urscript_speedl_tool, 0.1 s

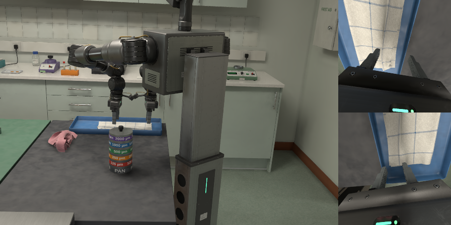R -89 663 1922, -7 100 -1, -15 0 99, 42. L -273 663 1906, -3 100 -1, -5 -1 -100, 76. Base. Camera 743, 1 30 95, 100 -5 0

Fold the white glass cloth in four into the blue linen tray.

speedl(in_tool([0.032, 0.186, -0.002, 0.12, 0.05, -1.32]), a=5) # right
rq_move(82) # right
speedl(in_tool([0.054, 0.003, -0.001, 0.01, 0.08, -1.68]), a=5) # left
rq_move(78) # left
set_base([0.000, 0.000, 0.00])
